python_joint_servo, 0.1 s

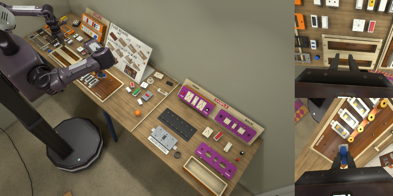R joints 107 30 -122 111 -64 6 32, 425 -118 119, -1 0 -100, 70 72 -1, 17. L joints 98 71 -107 110 -80 -1 -51, 420 344 131, 0 0 -100, 0 -100 0, 28. Torso joints 807. Base. Camera -44 -982 1270, 40 36 -85, 67 -74 0
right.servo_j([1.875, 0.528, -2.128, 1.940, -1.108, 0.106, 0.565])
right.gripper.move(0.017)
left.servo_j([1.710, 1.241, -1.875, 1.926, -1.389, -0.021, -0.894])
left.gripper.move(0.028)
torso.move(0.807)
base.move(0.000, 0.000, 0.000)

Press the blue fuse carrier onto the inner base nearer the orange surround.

right.servo_j([1.875, 0.531, -2.129, 1.942, -1.108, 0.106, 0.564])
right.gripper.move(0.000)
left.servo_j([1.711, 1.239, -1.875, 1.927, -1.390, -0.021, -0.891])
base.move(0.000, 0.024, 0.000)
